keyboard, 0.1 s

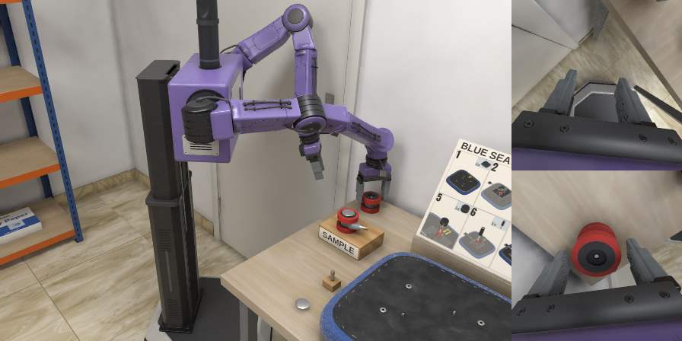R 394 830 1359, 1 100 1, -98 1 -19, 79. L 225 788 1457, 29 95 -6, -18 -1 -98, 55. Base. Camera 883, 0 47 88, 100 0 0

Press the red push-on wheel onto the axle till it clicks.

R> z2
